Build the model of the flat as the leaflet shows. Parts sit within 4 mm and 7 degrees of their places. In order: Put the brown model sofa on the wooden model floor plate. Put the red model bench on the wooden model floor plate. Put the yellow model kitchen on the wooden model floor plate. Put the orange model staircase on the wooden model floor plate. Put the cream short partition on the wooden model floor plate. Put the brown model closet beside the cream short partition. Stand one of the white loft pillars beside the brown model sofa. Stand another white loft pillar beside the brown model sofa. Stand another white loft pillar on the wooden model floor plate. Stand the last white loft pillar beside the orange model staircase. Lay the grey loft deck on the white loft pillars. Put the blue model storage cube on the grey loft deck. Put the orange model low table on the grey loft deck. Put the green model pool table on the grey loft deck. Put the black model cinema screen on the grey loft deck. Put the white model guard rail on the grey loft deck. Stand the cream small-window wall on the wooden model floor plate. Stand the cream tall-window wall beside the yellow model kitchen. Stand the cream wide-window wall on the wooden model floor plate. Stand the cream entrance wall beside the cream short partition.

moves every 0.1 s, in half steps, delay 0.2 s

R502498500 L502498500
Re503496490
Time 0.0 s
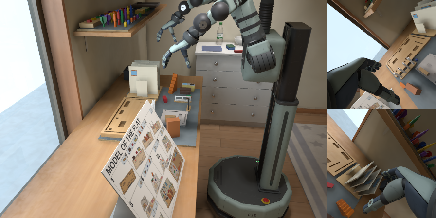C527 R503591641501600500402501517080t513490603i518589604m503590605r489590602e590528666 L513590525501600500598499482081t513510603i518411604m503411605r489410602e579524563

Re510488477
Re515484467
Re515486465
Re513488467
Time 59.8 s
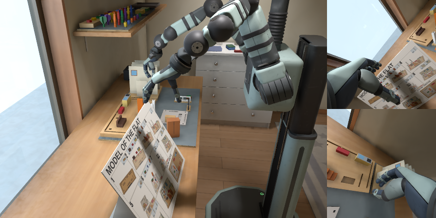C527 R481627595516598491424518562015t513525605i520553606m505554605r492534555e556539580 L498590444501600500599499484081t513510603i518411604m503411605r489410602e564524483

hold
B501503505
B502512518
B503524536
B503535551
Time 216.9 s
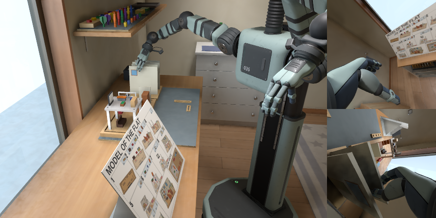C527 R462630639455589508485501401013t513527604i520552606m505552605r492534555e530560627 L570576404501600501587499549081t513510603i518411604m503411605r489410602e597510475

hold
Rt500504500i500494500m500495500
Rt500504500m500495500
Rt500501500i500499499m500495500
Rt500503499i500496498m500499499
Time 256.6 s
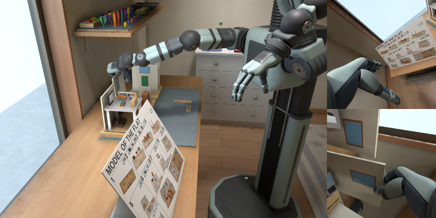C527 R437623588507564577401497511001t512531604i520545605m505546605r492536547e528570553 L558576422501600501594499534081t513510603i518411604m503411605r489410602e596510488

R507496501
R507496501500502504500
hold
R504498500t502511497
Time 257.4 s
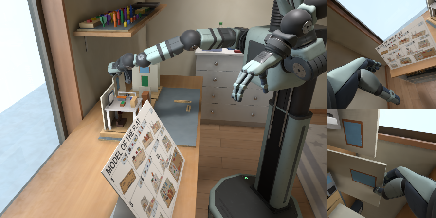C527 R438623587506564576401495512002t513531604i520545605m505546605r492536547e529569552 L558576422501600501594499534081t513510603i518411604m503411605r489410602e596510488

R505502506
R505502506
R505500504
hold
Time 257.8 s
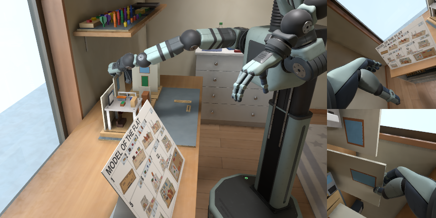C527 R438623588506564576401495512001t513531604i520545605m505546605r492536547e529569552 L558576422501600501594499534081t513510603i518411604m503411605r489410602e596510488

R504498503
hold
hold
R504498500
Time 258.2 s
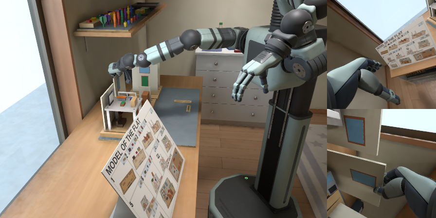C527 R438624589506564576401495512001t513531604i520545605m505546605r492536547e529569552 L558576422501600501594499534081t513510603i518411604m503411605r489410602e596510488

R504500500
R504502500
R505504502
R504504503
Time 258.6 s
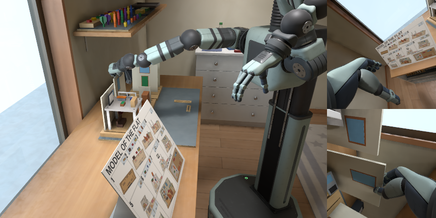C527 R438624588506564576401495512001t513531604i520545605m505546605r492536547e529569552 L558576422501600501594499534081t513510603i518411604m503411605r489410602e596510488

R503504501
R503502501
hold
hold
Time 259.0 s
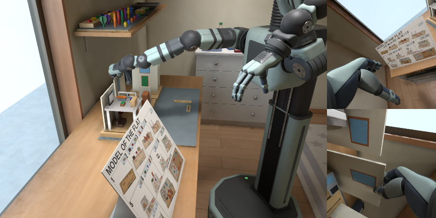C527 R438625588506564576401495512001t513531604i520545605m505546605r492536547e529570552 L558576422501600501594499534081t513510603i518411604m503411605r489410602e596510488

R503498494498500501500
R502500486
R500500482496500500500
R501500484
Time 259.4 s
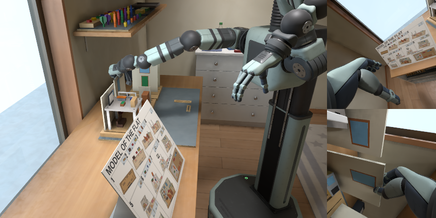C527 R438625587506565576401494512001t513531604i520545605m505546605r492536547e529570552 L558576422501600501594499534081t513510603i518411604m503411605r489410602e596510488

R502500490496500502500
R503502496496500502500
R503502501494500501500
R503504501
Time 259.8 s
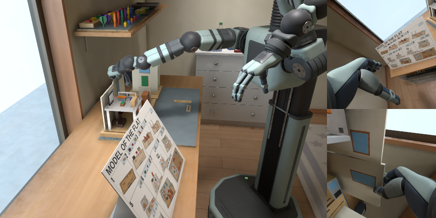C527 R438626584506567574401494512002t513531604i520545605m505546605r492536547e529571552 L558576422501600501594499534081t513510603i518411604m503411605r489410602e596510488

hold
Rt501511496i499495498
R504498500498500501500
hold
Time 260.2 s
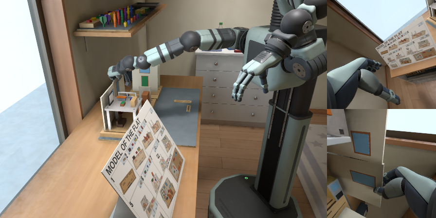C527 R438627584506569573401495513002t512531604i520545605m505546605r492536547e529571553 L558576422501600501594499534081t513510603i518411604m503411605r489410602e596510488

hold
R505502504502500499500t501510496m500496498
R505508509503500501500t501507497i499496498m500497498
R505508509503500501500t501505498i499497499m500498499r500499501
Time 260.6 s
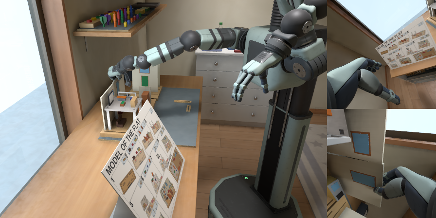C527 R438628585506569572401495513002t512531604i520545605m505546605r492536547e529570553 L558576422501600501594499534081t513510603i518411604m503411605r489410602e596510488

R505504509t500504499i500498499m500499499
R505502506t500502500i500499500m500499500r500500501
Rt500501500i500501500m499500500r500501499
Rt500500499m500501500
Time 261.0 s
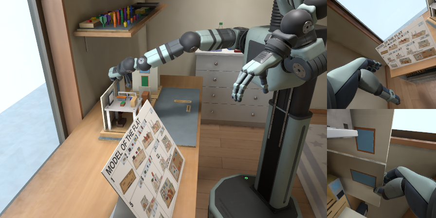C527 R438629586505568573401494512003t512530604i520546605m506547605r492536548e529571553 L558576422501600501594499534081t513510603i518411604m503411605r489410602e596510488

Rt500499500i500501500
Rt500499500i500501500m500501500
Rt500497500i500503500m500503500
Rt500497500i500503500m500504500
Ri500504500r500499503
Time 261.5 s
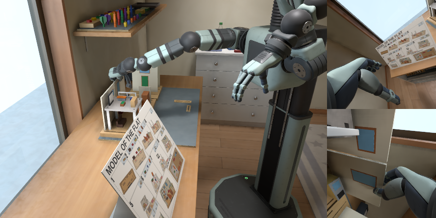C527 R438629586505568573401494513007t512529604i520548605m505549605r492537546e529571553 L558576422501600501594499534081t513510603i518411604m503411605r489410602e596510488

Rm500502500r500497505
R503496501r500498506
R503488501r500499505
R503478501r500500504
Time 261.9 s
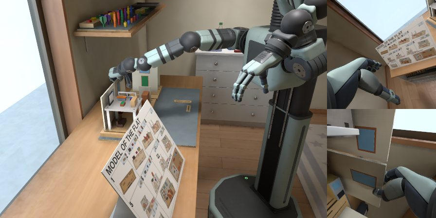C527 R438629586505568573401494513012t512526604i520552605m505552605r492534551e529571553 L558576422501600501594499534081t513510603i518411604m503411605r489410602e596510488

R503468501
R504462500
R503472501
hold
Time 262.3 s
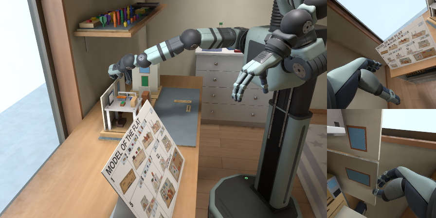C527 R438623586505568573401494513013t512526604i520552605m505552605r492534555e529567552 L558576422501600501594499534081t513510603i518411604m503411605r489410602e596510488

R504498503
hold
hold
hold
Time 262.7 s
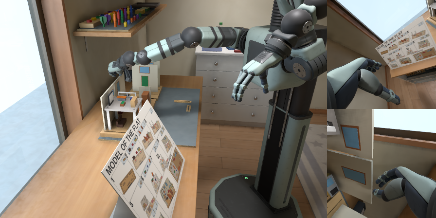C527 R438622586505568573401494513013t512526604i520552605m505552605r492534555e530566552 L558576422501600501594499534081t513510603i518411604m503411605r489410602e596510488

R516492521498488501500t500499500i500501500m500501500
R530488545498474501500i500502500m500502500
R545484569496460502500e523396522
R552488583494450501500e517396550
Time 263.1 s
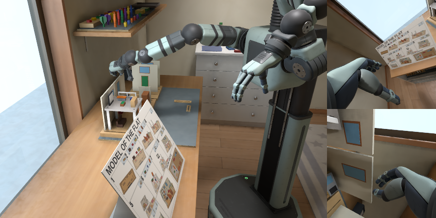C527 R441621591498568573400494503014t512526604i520553605m505553605r492534555e532557551 L557576422501600501594499534081t513510603i518411604m503411605r489410602e596510488

R553492594490448498500e509414570
R551496599490446498500
R548500601490446498500
R546500602492446497500
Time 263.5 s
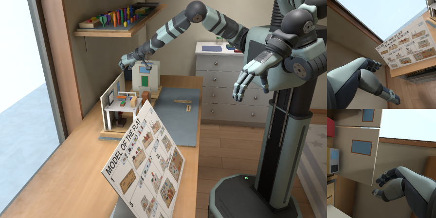C527 R451619609472572563406493466016t512525604i520554606m505554605r492534555e535538565 L558576422501600501594499534081t513510603i518411604m503411605r489410602e596510488

R544500603492446497500
R544498606492446497500
R544500606493444495500
R542502602495444494500
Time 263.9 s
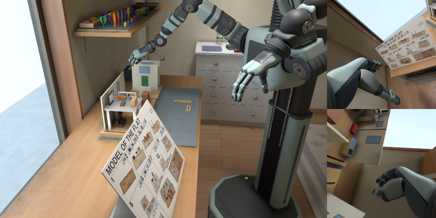C527 R459619631452576543426491433016t512525604i520554606m505554605r492534555e533535597 L558576422501600501594499534081t513510603i518411604m503411605r489410602e596510488

R539504592495450496500
R536506578495456496500e547572638
R530506563497462495500e555578624
R523502549498472496500e549576590
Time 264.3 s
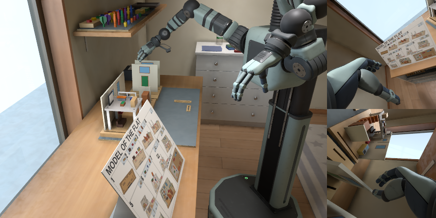C527 R466620651443580520456491411016t512525604i520554606m505554605r492534555e539549629 L557576423501600501594499534081t513510603i518411604m503411605r489410602e596510488

R515502533499482498500e536568560
R510504520499484498500e533566546
R510502524501488497500
R511502530502490499500
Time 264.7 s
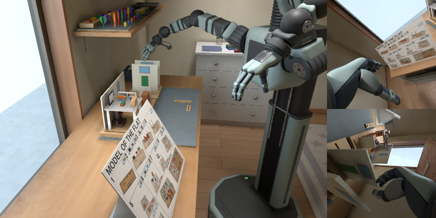C527 R469621659442581509472490405016t512525604i520554606m505554605r492534555e548564644 L558576423501600501594499534081t513510603i518411604m503411605r489410602e596510488

R514500531500488500500
R516500530499486498500
R516502526498484496500
R511500512499488498500
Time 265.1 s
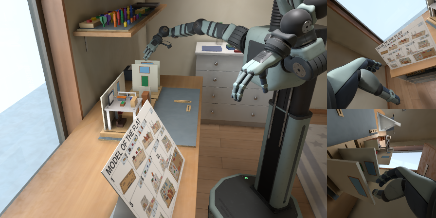C527 R472622666443582504480491402016t512525604i520554606m505554605r492534555e554574650 L558576423501600501594499534081t513510603i518411604m503411605r489410602e596510488

hold
hold
R503498496500500500500
hold
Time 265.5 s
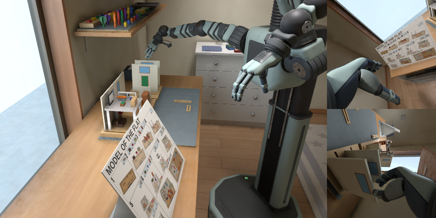C527 R473622668443582501485491402016t512525604i520554606m505554605r492534555e555575650 L557576423501600501594499534081t513510603i518411604m503411605r489410602e596510488

hold
hold
R503496496
R503496494
R503496492
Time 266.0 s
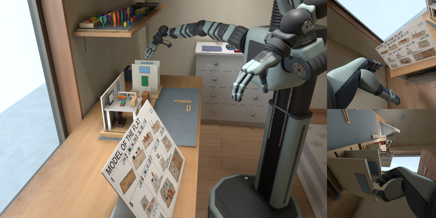C527 R473622668444583501485490402016t512525604i520554606m505554605r492534555e555575650 L558576423501600501594499534081t513510603i518411604m503411605r489410602e596510488

hold
hold
R504510500
R504524500
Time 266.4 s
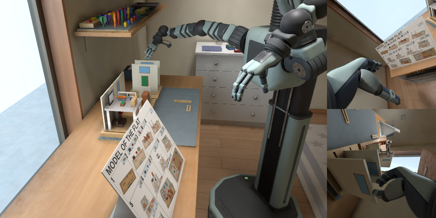C527 R472622667444583501485490402016t512525604i520554606m505554605r492534555e555575650 L557576423501600501594499534081t513510603i518411604m503411605r489410602e596510488

R504530498
R503526496t501501500i500498500m500498500
R504518495t501504499i500497499m500498499
R504512495t500501500i500499500m500499500
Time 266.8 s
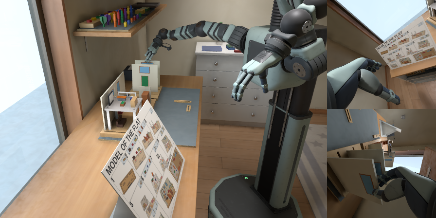C527 R472628668444583500485490402015t512526604i520553606m505554605r492534555e556576650 L557576423501600501594499534081t513510603i518411604m503411605r489410602e596510488

hold
hold
R504498498
Rt500502500i500496500m500497500
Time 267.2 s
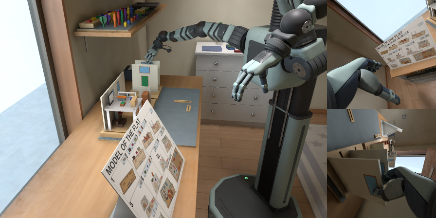C527 R472630667444583500485490402013t512527604i520552605m505553605r492534555e556577651 L558576423501600501594499534081t513510603i518411604m503411605r489410602e596510488

Rt500504500i500494500m500495500
Ri500494500m500495500
Rt500504500i500494500m500495500
Rt500504500i500494499m500495500
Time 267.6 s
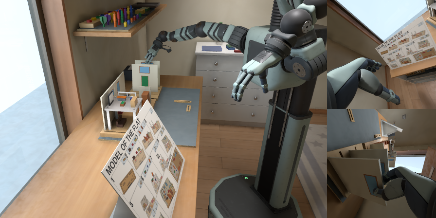C527 R472630667444583501485490402006t513530604i520548606m505548605r492534555e556577651 L557576423501600501594499534081t513510603i518411604m503411605r489410602e596510488

Rt500499500i499497499m500498500
Rt501505498i498496498m500498498
Rt501511496i498494498m499496497r500500498
Rt502515495i498492497m499494497
Rt501513495r500500498
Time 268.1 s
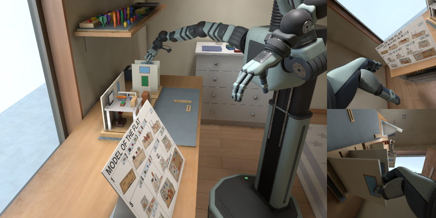C527 R472630667444583501485490402002t513531604i520546606m505546605r492534555e556577651 L557576423501600501594499534081t513510603i518411604m503411605r489410602e596510488

Ri498491497r500500498
Rm500494497r500500498
Rr500500498
Rr500500498
hold
Rr500500498
hold
R506498499
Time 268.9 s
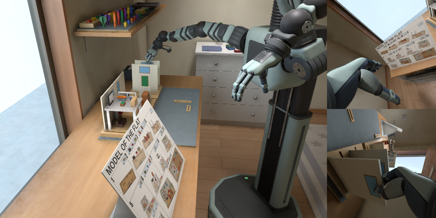C527 R472630667444583500485490402001t513532604i520545606m505546605r492534549e556577651 L557576423501600501594499534081t513510603i518411604m503411605r489410602e596510488

R507498501r500501498
hold
hold
hold
R503488494r500501500
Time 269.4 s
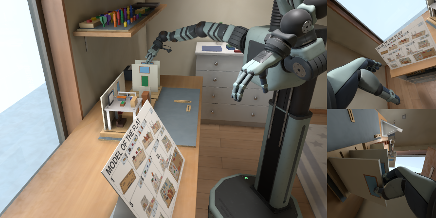C527 R473630668444583500485490402001t512531604i520545606m505546605r492535547e556577651 L557576423501600501594499534081t513510603i518411604m503411605r489410602e596510488

R502480490
R501464493
R505458497
R505470497
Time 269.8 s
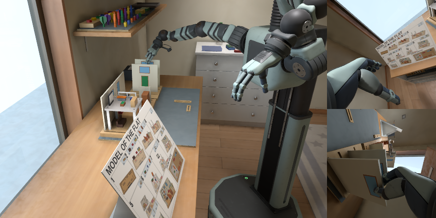C527 R472627667444583501485490402001t513531604i520545606m505546605r492536547e555576650 L557576423501600501594499534081t513510603i518411604m503411605r489410602e596510488

R504486498
hold
hold
hold
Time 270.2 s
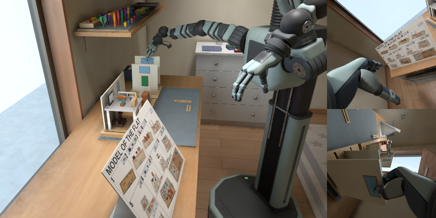C527 R472623667444583501485491402001t512531604i520545606m506546605r492536547e555575650 L557576423501600501594499534081t513510603i518411604m503411605r489410602e596510488

hold
R504496495
hold
hold
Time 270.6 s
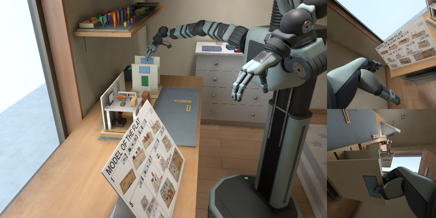C527 R473623667444583501485490402001t512531604i520545606m505546605r492536547e555575650 L557576423501600501594499534081t513510603i518411604m503411605r489410602e596510488

hold
R512494492503508501500
R520490490504518503500t501511496i499493497
R526488471498512501500
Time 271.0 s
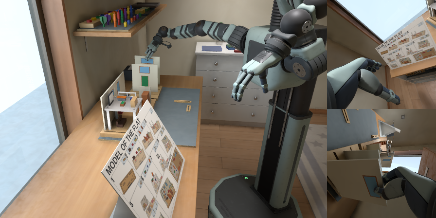C527 R473623667444582503483492402001t512531604i520545606m506546605r492536547e555575650 L557576423501600501594499534081t513510603i518411604m503411605r489410602e596510488

R521496453495502498500i498494497m499495497e475464482
R518498466495504498500t502511497i498495498e479440477
R523490493498512501500e486432478
R527490500501512502500
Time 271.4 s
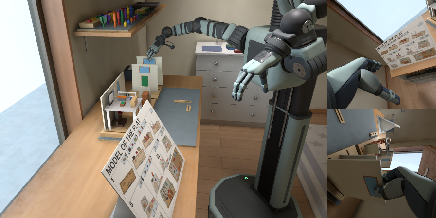C527 R476623660444583505476490403001t512531604i520545606m505546605r492536547e551566646 L557576423501600501594499534081t513510603i518411604m503411605r489410602e596510488

R525492496502510499500
R520494492502510499500
R517496489500510500500
R516496487500508500500
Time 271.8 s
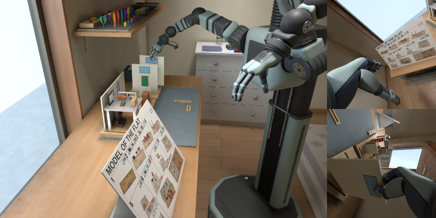C527 R481621660444582510468490406001t512531604i520545606m505546605r492536547e548555641 L558576423501600501594499534081t513510603i518411604m503411605r489410602e596510488

R516494487502508499500
R516494487500508500500
R518496486500510500500
R530496475500516500500e497456468
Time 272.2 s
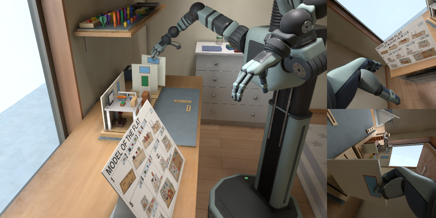C527 R483621658445582514462490408001t512531604i520545606m505546605r492536547e546549636 L557576423501600501594499534081t513510603i518411604m503411605r489410602e596510488

R544494459501524502500e505434457
R555492449501530502500e507430449
R566492436500534500500t501510496i499493497m500496498e517428446
R573494424500534500500e521432444
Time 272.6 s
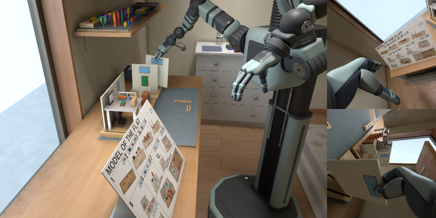C527 R492620651447582524447490416001t512531604i520545606m505546605r492536547e546536627 L557576423501600501594499534081t513510603i518411604m503411605r489410602e596510488

R573494415500528500500
R569496408499520498500
R555496402499500498500
R539496397500480500500
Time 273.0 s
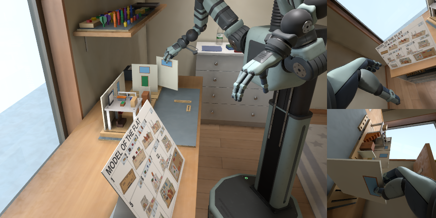C527 R507619634453581535431491429001t512531604i521544605m505546605r492536547e549524615 L558576422501600501594499534081t513510603i518411604m503411605r489410602e596510488

R520496395498462501500
R505496396497448499500
R493496395500440500500e507490487
R484496396500436500500
